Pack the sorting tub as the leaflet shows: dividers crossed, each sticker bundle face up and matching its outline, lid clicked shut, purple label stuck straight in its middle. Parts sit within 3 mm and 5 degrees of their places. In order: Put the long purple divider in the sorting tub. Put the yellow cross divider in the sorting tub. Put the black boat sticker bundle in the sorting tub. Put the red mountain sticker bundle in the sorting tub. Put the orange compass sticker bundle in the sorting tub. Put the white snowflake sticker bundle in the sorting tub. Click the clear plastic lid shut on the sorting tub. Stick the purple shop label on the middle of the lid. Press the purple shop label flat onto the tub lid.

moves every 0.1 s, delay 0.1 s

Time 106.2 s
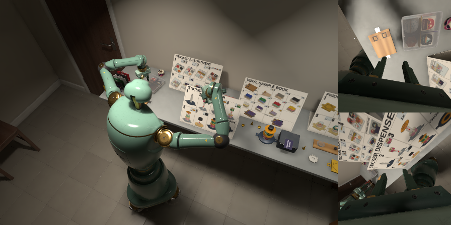C552 R543786497480587545535549420044e559771404 L434820579500600500584500554044e365778574

B500438499
B500440499
B500442499
B501443500
B501448500
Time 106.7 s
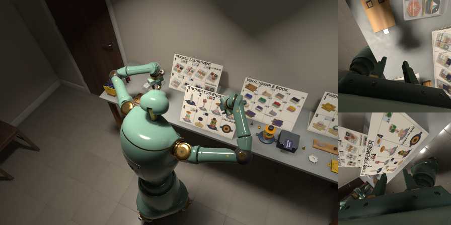C552 R565786476480587545535549420044e578771385 L456821558500600500584500554044e385778556

B500451499
B500456499
B500461499
B500466499
B500472500
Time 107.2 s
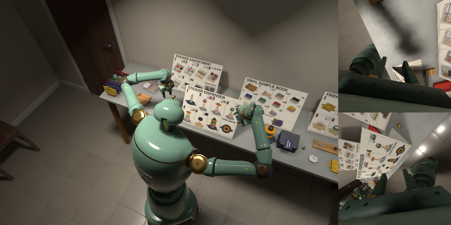C552 R585787458480587545535549420044e597771367 L476820540500600500584500554044e404778538

B500477500
B500484500
B500491500
hold
hold
